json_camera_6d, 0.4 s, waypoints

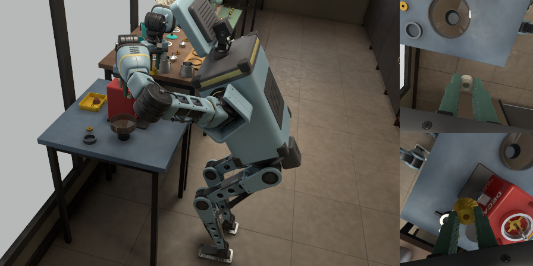R -206 -295 1676, -9 81 58, -85 24 -48, 22. L -278 -155 1480, -9 80 59, 97 21 -14, 18. Base. Camera 1837, 9 -80 -59
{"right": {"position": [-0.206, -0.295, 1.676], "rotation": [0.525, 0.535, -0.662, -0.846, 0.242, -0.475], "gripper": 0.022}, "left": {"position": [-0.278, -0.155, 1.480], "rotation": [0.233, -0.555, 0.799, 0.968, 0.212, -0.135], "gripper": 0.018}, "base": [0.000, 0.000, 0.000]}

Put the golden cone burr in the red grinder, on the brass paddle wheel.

{"right": {"position": [-0.339, -0.326, 1.690], "rotation": [0.524, 0.544, -0.655, -0.846, 0.242, -0.475], "gripper": 0.000}, "left": {"position": [-0.278, -0.155, 1.480], "rotation": [0.233, -0.555, 0.798, 0.968, 0.211, -0.135], "gripper": 0.000}, "base": [0.000, 0.000, 0.000]}
